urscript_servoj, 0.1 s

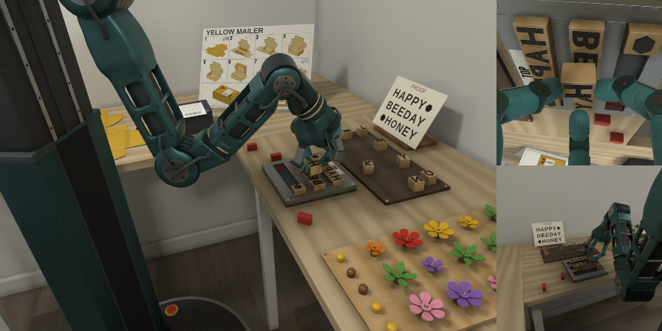R joints -5 8 127 14 -96 -157, 420 120 922, -8 41 -91, -99 3 10, 27, tips 0 -24 152, 20 11 152, -15 9 150. Torso joints 678. Base. Camera 434 -594 1317, -19 85 -49, 98 17 -9
servoj([-0.0933, 0.1330, 2.2220, 0.2441, -1.6824, -2.7327])
rq_move(209)
set_thumb([0.000, -0.024, 0.152])
set_index([0.020, 0.011, 0.152])
set_middle([-0.015, 0.009, 0.150])
set_torso([0.678])
set_base([0.000, 0.000, 0.0000])

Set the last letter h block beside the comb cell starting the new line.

servoj([-0.0455, 0.0387, 2.3318, 0.2767, -1.6976, -2.7615])
rq_move(234)
set_thumb([0.000, -0.021, 0.151])
set_index([0.015, 0.008, 0.150])
set_middle([-0.016, 0.010, 0.151])
set_base([0.000, 0.000, 0.0005])
